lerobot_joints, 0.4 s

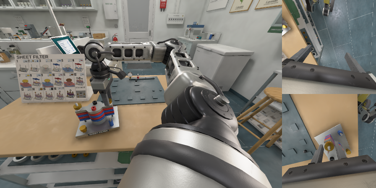R joints 114 71 -104 118 -79 94 -163, 371 -302 932, 0 0 -100, -49 87 0, 37. L joints 137 40 -100 81 124 -115 46, 407 224 1171, 0 0 -100, 0 100 0, 110. Torso joints 320. Base. Head -62 36. Camera 81 -77 1209, 38 -71 -59, -88 -47 0
{"right_j1.pos": 113.8, "right_j2.pos": 70.6, "right_j3.pos": -104.0, "right_j4.pos": 117.6, "right_j5.pos": -79.2, "right_j6.pos": 93.9, "right_j7.pos": -162.7, "right_grip.pos": 34, "left_j1.pos": 137.2, "left_j2.pos": 39.6, "left_j3.pos": -100.4, "left_j4.pos": 81.3, "left_j5.pos": 124.2, "left_j6.pos": -114.9, "left_j7.pos": 45.9, "left_grip.pos": 100, "t1.pos": 320.3, "forward.pos": 0.0, "left.pos": 0.0, "turn_left.pos": 0.0, "pan.pos": -62.0, "tilt.pos": 36.1}

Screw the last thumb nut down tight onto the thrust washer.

{"right_j1.pos": 116.9, "right_j2.pos": 70.3, "right_j3.pos": -107.6, "right_j4.pos": 117.6, "right_j5.pos": -78.5, "right_j6.pos": 92.9, "right_j7.pos": -134.2, "right_grip.pos": 1, "left_j1.pos": 137.2, "left_j2.pos": 39.5, "left_j3.pos": -100.4, "left_j4.pos": 81.2, "left_j5.pos": 124.2, "left_j6.pos": -114.9, "left_j7.pos": 45.9, "left_grip.pos": 100, "t1.pos": 319.8, "forward.pos": 0.0, "left.pos": 0.0, "turn_left.pos": 0.0, "pan.pos": -62.0, "tilt.pos": 36.1}
